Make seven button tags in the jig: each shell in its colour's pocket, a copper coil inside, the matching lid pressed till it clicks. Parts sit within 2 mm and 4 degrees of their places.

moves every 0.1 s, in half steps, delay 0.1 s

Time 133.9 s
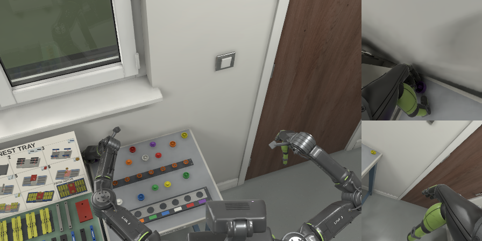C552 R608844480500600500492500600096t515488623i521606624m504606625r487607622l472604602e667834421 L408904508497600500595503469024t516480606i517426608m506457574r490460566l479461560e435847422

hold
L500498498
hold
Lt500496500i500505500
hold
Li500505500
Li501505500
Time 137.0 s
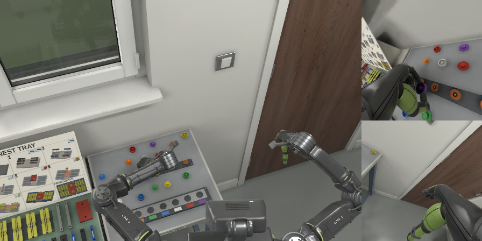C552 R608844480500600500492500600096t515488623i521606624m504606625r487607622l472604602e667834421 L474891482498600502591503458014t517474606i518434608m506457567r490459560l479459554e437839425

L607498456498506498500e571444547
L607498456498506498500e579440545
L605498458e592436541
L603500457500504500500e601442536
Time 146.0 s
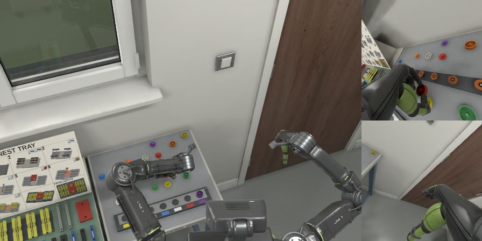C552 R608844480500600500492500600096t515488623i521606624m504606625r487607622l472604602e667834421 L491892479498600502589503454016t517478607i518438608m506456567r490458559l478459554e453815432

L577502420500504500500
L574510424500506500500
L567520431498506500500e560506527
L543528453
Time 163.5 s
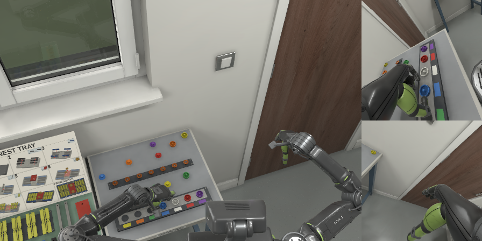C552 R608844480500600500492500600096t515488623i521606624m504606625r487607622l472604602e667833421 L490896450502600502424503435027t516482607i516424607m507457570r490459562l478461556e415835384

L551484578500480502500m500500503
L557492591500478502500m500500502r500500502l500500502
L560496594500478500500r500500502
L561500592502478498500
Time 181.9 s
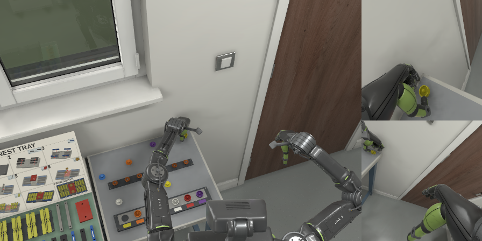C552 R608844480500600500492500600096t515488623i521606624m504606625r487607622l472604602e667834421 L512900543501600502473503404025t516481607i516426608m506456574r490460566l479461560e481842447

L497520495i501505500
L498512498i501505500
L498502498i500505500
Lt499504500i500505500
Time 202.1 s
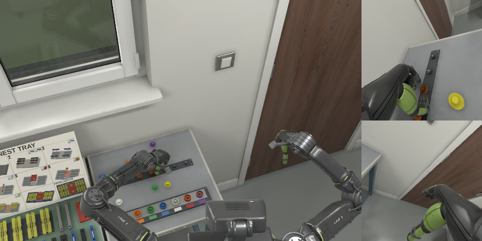C552 R608844480500600500492500600096t515488623i521606624m504606625r487607622l472604602e667834421 L487898493500600500449500414019t517477606i517429608m506457574r490460566l479461560e429829414

hold
L498506500t500495500i500505500
L498514500
L500512498i501505500
L500504498i501505500
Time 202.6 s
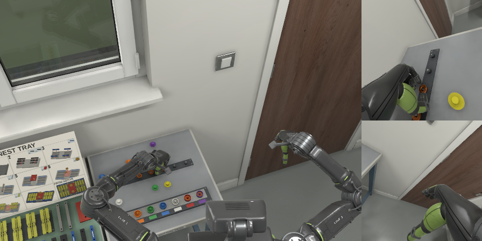C552 R608844480500600500492500600096t515488623i521606624m504606625r487607622l472604602e667834421 L487900494500600500449500414013t517473606i517433608m506457574r490460566l479461560e429830415

Li501505500
Lt500498500i500505500
Lt500497500i500506500
Lt500499499i500502498l500500499
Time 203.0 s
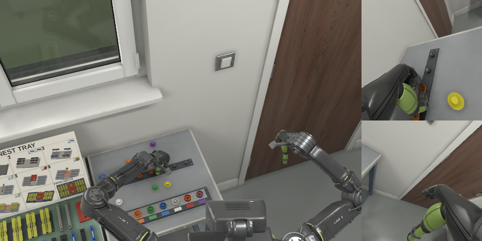C552 R608844480500600500492500600096t515488623i521606624m504606625r487607622l472604602e667834421 L487900494500600500449500414010t517472607i518438609m506457574r490460566l479461560e429830415

Lt501498498i501503497m500500497r500500497l500500497
L498498498
L500484498500502500500m500500497r500500497
L503470492500506500500t499498499m500500497r500500497l501499498
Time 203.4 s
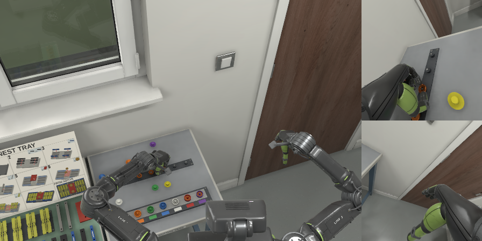C552 R608844480500600500492500600096t515488623i521606624m504606625r487607622l472604602e667834421 L487899493500600500448500414010t518472606i518437608m506457571r490460563l478461557e429830415

L509466471500512500500
L518470446500520500500m500500497r500499498l500499498e483490473
L527478419500528500500e478492464
L534488402500532500500e473502457
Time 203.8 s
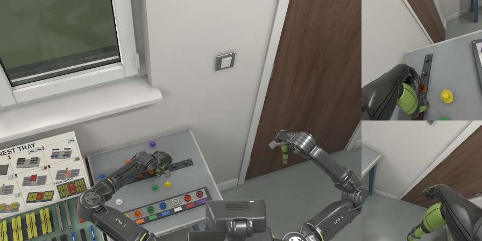C552 R608844480500600500492500600096t515488623i521606624m504606625r487607622l472604602e667834421 L490893483500600500437500423009t518471607i518437608m507456568r490459561l478459555e426828409

L535496394500534500500m500499499r500499498l500500499e475506457
L537498395500536500500e477506459
L534504400498534500500e482508466
L530508410498530500500
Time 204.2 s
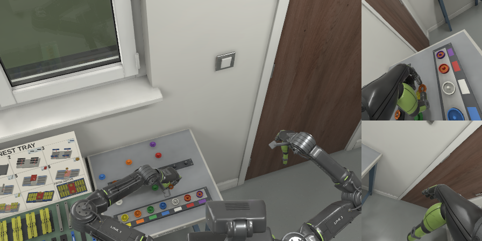C552 R608844480500600500492500600096t515488623i521606624m504606625r487607622l472604602e667834421 L497893463500600501421500439010t518471607i518437608m506456567r490458559l478459554e422829402

L522512435498522500500
L513514464498514500500
L505512485
hold
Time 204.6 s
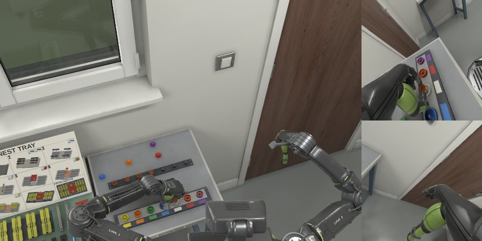C552 R608844480500600500492500600096t515488623i521606624m504606625r487607622l472604602e667834421 L501896452500600500413500451010t518471607i518437608m506456567r490458559l478459554e420831398

hold
hold
L500502500
L500508500
L500508498
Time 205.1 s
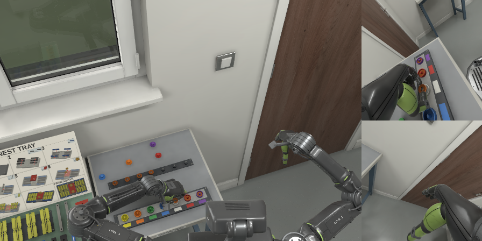C552 R608844480500600500492500600096t515488623i521606624m504606625r487607622l472604602e667834421 L501897452500600500413500451010t518471607i518437608m506456567r490458559l478459554e420832398

L500506498
hold
hold
hold
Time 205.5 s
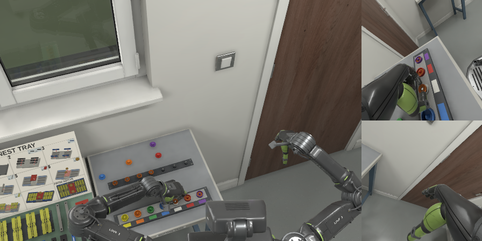C552 R608844480500600500492500600096t515488623i521606624m504606625r487607622l472604602e667834421 L501898452500600500413500451010t518471607i518437608m506456567r490458559l478459554e420832398

L500498498502502500500t499499499i500502499
Lt499500500i500501500
Lt500502500i500498500
L500494500t500505502i500495500
L498484502t500507501i499492500m500500502r500500502l500500501
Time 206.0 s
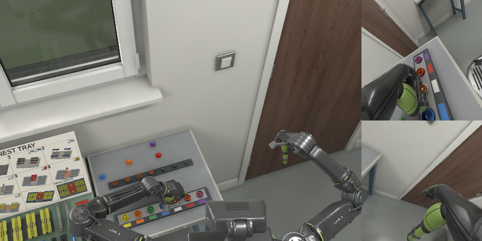C552 R608844480500600500492500600096t515488623i521606624m504606625r487607622l472604602e667834421 L501898452500600500413500451011t517472607i518436608m506456567r490458559l478459554e420832398

L493476507500496500500t500504500m500501504l500500502
L477476528500488500500m500501505l500500503
L460480552500482500500t500499499m500501505r500500502l500500502
L444486573500476500500l500500502e502492502
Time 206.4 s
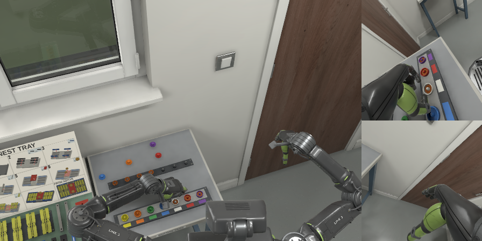C552 R608844480500600500492500600096t515488623i521606624m504606625r487607622l472604602e667834421 L498894456500600500416500446020t517477607i517429608m506457571r490458561l478459556e419831397

L436494584500474500500t499500499m500500502r500500502e506490511
L433496590500472500500r500500502
L434500586500472500500r500500502l501500501
L437508582500472500500r500500502
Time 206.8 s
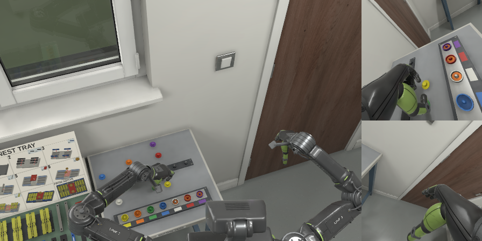C552 R608844480500600500492500600096t515488623i521606624m504606625r487607622l472604602e667834421 L484893475500600500428500431019t517477606i517429608m506457574r490459563l478459558e421830401

L444514575502474500500
L463520550502482500500r500501501l500501501
L482522523502488502500r500501501
L493514507
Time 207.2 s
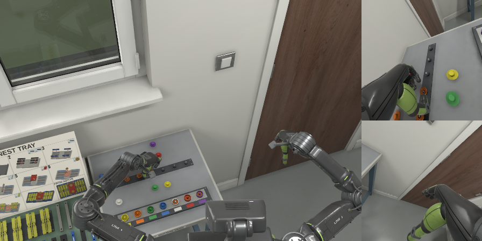C552 R608844480500600500492500600096t515488623i521606624m504606625r487607622l472604602e667834421 L474896488501600499439500421019t517477606i517429608m506457574r490459565l478460558e423832405

L498504500l501501501
hold
hold
L500506498t501495500i501505500
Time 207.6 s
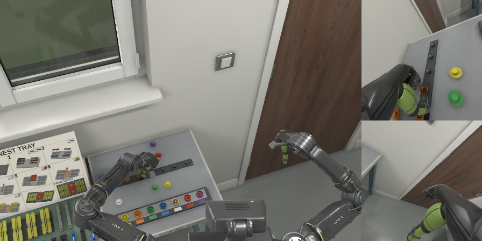C552 R608844480500600500492500600096t515488623i521606624m504606625r487607622l472604602e667834421 L473898489500600500441500419019t517477606i517429608m506457574r490460566l479461560e423832405

L500512498
L500510498i501505500
L500504498i500505500
Lt500499500i500505500
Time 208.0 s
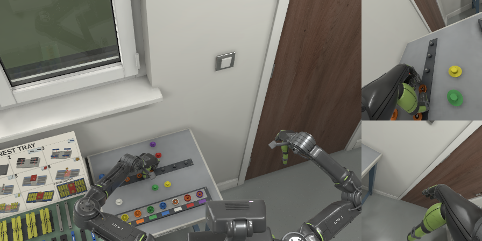C552 R608844480500600500492500600096t515488623i521606624m504606625r487607622l472604602e667834421 L473900489500600500441500419012t517472606i518434608m506457574r490460566l479461560e423833406

Lt500498500i500505500
Lt500497500i501505500
Lt500500499i500502499
Lt500498499i501503498m500500498r500500498l500500498
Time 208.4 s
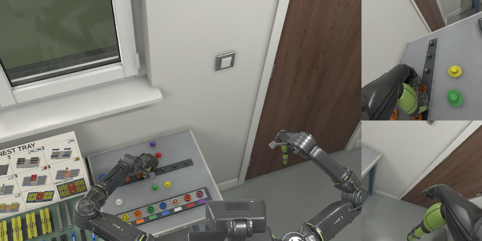C552 R608844480500600500492500600096t515488623i521606624m504606625r487607622l472604602e667834421 L473900489500600500441500419009t517472607i518438609m507457574r490460566l479461560e423833406

L500496498m500500497r500500497l500500497
L500484498t500496499i501504498m500500497e500490498
L501470492500504498500m500500497r500500497l501500497e497486491
L511464472500512500500
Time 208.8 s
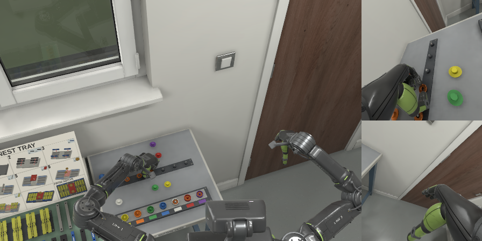C552 R608844480500600500492500600096t515488623i521606624m504606625r487607622l472604602e667834421 L473898489500600500441500419009t518471607i518438608m507457571r490460563l479461557e423832406

L520468447500518500500m500500497r500500497l500499498
L527478419500522500500
L532488402500526500500
L535496394500528500500m500499498r500499499l500499499
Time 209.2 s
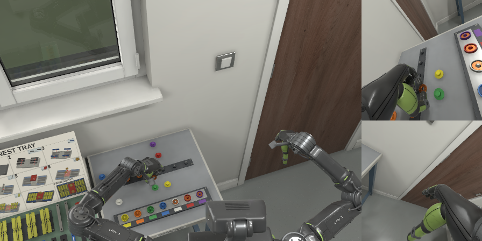C552 R608844480500600500492500600096t515488623i521606624m504606625r487607622l472604602e667834421 L479893473500600501428500430008t518471607i518438608m507457568r490460560l479460555e419832395

L537500395498528500500e481512448
L536502401498528498500e486508453
L532506410498526498500
L521514437498520500500
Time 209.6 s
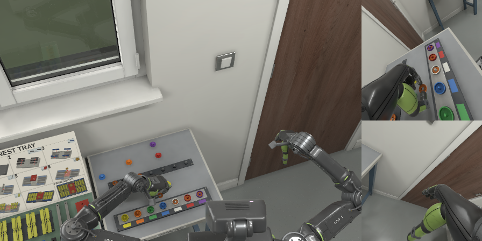C552 R608844480500600500492500600096t515488623i521606624m504606625r487607622l472604602e667834421 L486894452500600501416501446009t518471607i518438608m507456566r490459559l478459554e415835384

L512516466498512500500
L505512485
hold
hold
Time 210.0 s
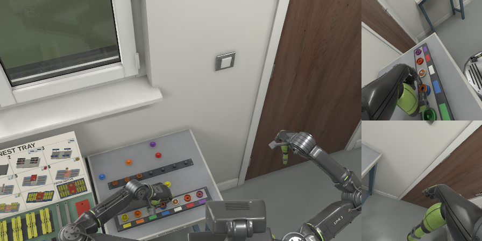C552 R608844480500600500492500600096t515488623i521606624m504606625r487607622l472604602e667834421 L488896447500600500413500451009t518471607i518438608m507456566r490459559l478459554e415836383

hold
L500502502
L499508504
L500510502
L500506500
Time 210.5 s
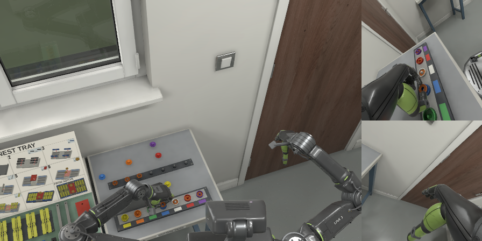C552 R608844480500600500492500600096t515488623i521606624m504606625r487607622l472604602e667834421 L488897447500600500413500451009t518471607i518438608m507456566r490459559l478459554e415836383

hold
hold
L500498498502502500500i500504498
Lt500499500i500501500
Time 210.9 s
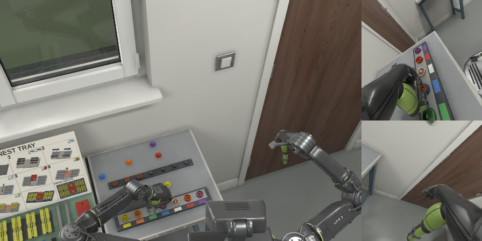C552 R608844480500600500492500600096t515488623i521606624m504606625r487607622l472604602e667834421 L488898448500600500413500451009t518471607i518438608m507456566r490459559l478459554e415836384

Lt500501500i500499500
L500496500t500504501i500497500
L500486502t500506500i500494500
L495476507500496500500t499506499i499492499m500501504r500500502l500501502
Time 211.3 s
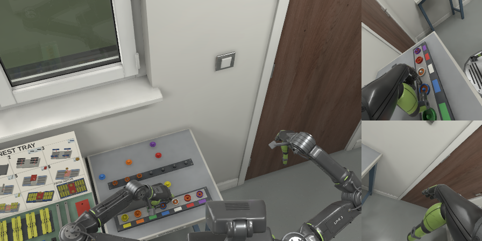C552 R608844480500600500492500600096t515488623i521606624m504606625r487607622l472604602e667834421 L488897448500600500412500452014t518474608i518435609m507456566r490459559l478459554e415836383

L479474529500488500500t499503499m500501505r500500503l501502503
L460478552500482500500m500500506r500500504
L445488571500476500500m500500504l501501503
L436494584500472500500m500500503l500500502e508488526
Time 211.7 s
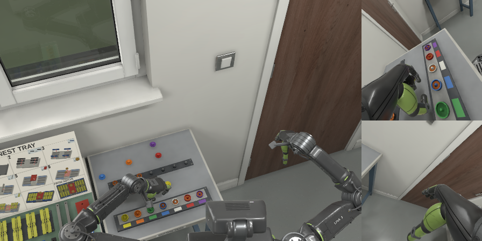C552 R608844480500600500492500600096t515488623i521606624m504606625r487607622l472604602e667834421 L482893456500600500418501443019t517477607i517429608m507456572r490459563l479461557e415835384

L434498588500472500500r499500502
L434498588500472500500l500500501
L439508581500472502500r500500502l500500501
L444514573502474502500r500501501
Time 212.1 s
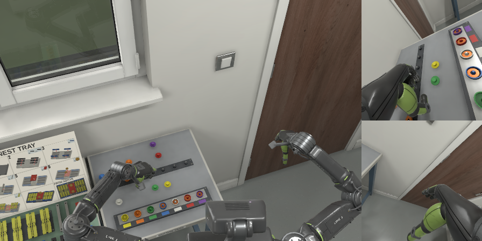C552 R608844480500600500492500600096t515488623i521606624m504606625r487607622l472604602e667834421 L467893475501600500432500427019t517477607i517429608m507457574r490459565l479461559e417834390

L463520548502482502500
L482522523502488500500
L493514507
L498504500
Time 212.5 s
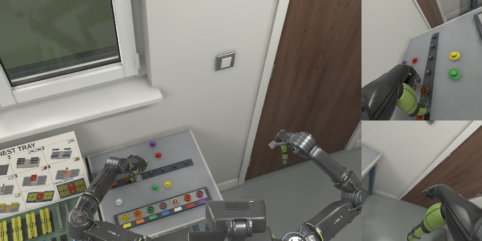C552 R608844480500600500492500600096t515488623i521606624m504606625r487607622l472604602e667834421 L460898484501600500441500419019t517477607i517429608m507457574r490460566l479461559e419834396

hold
hold
L500506498t500495499i500505500
L500512498e503496507
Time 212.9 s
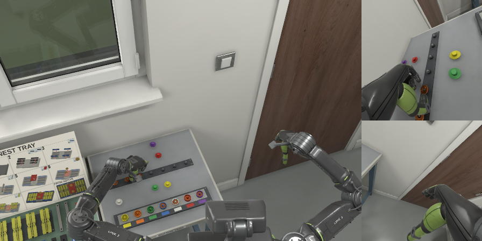C552 R608844480500600500492500600096t515488623i521606624m504606625r487607622l472604602e667834421 L460899485500600500441500419018t517476607i517430608m507457574r490460566l479461559e419835397

L500510498i501505500
L502502498i501505500
Lt500499500i500505500
L500498498t500498500i500505500
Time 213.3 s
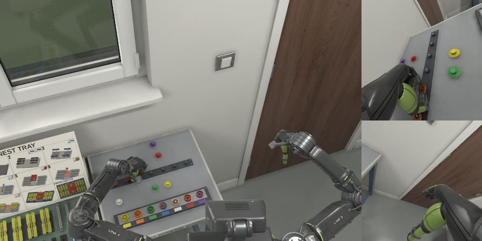C552 R608844480500600500492500600096t515488623i521606624m504606625r487607622l472604602e667834421 L460900484500600500441500419011t517472606i518436608m507457574r490460566l479461559e419834397

Lt500497500i500505500
Li500503500
Lt501499499i501502498
L500498498t501498499i501503498m500500497r500500497l501499498
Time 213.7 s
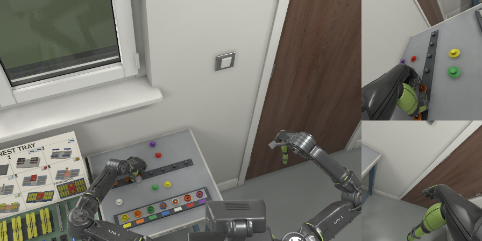C552 R608844480500600500492500600096t515488623i521606624m504606625r487607622l472604602e667834421 L460900484500600500441500419009t517471607i518438609m507457574r490460566l479461559e419834397

L500486498
L503470492500504500500t500498499m500500497r500500497l501500497
L511464472500512500500m500500497r500500497l500500498
L520468445500518500500
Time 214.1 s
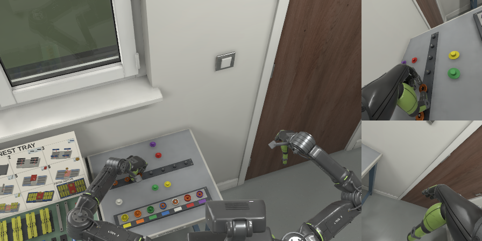C552 R608844480500600500492500600096t515488623i521606624m504606625r487607622l472604602e667834421 L461896482500600500438500421008t518471607i518438608m507457570r490460562l479461556e418833395

L527478419500522500500m500500497r500499498l500499498
L534488402500526500500
L537496395500528500500
L537498395500530500500m500499499r500499499l500499499
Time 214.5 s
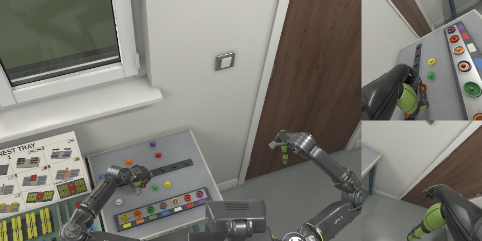C552 R608844480500600500492500600096t515488623i521606624m504606625r487607622l472604602e667834421 L467893465500600501427500432008t518471607i518438608m507457567r490459560l479460555e415835385

L534502400498528500500
L530508410498526500500
L521514437498518500500
L512516466498512500500
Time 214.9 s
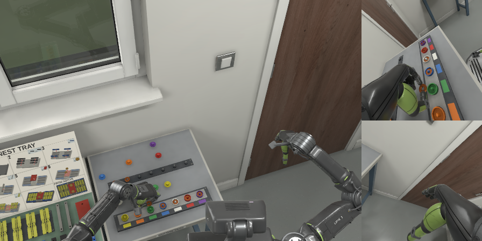C552 R608844480500600500492500600096t515488623i521606624m504606625r487607622l472604602e667834421 L474895444499600501414500449009t518471607i518438608m507456566r490459559l478459554e413840370

L506510487
L503504496
hold
L500498498
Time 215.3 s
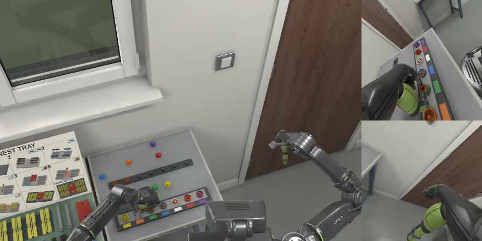C552 R608844480500600500492500600096t515488623i521606624m504606625r487607622l472604602e667834421 L475896443500600500413500451009t518471607i518438608m507456566r490459559l478459554e413841369

L500498498
L500502502
L499508504
L500508502
L500506500
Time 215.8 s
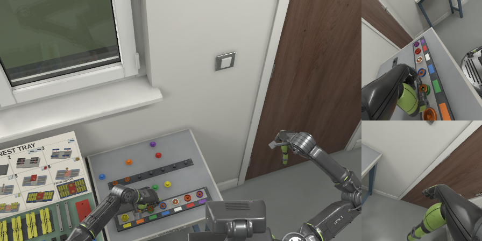C552 R608844480500600500492500600096t515488623i521606624m504606625r487607622l472604602e667834421 L474898443500600500413500451009t518471607i518438608m507456566r490459559l478459554e413841370

hold
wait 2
Lt499499499i500502499
L500498500500502500500t499500500i500501500
Lt500502500i500498500
